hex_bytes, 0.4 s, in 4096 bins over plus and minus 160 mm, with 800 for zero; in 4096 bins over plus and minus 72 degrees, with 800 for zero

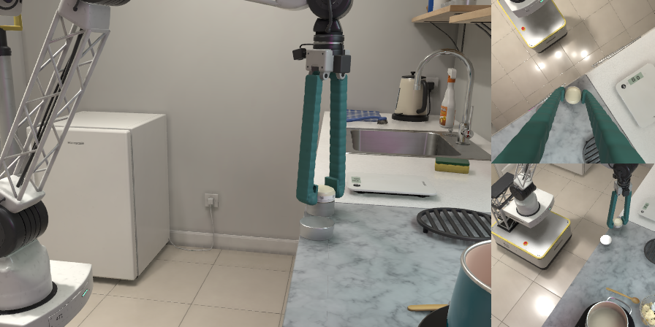R 173 319 1036, 0 100 0, 78 0 63, 61. Camera 374, 0 24 97, 100 -1 0

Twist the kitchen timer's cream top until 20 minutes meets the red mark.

7FE7FF85880180182ABB4
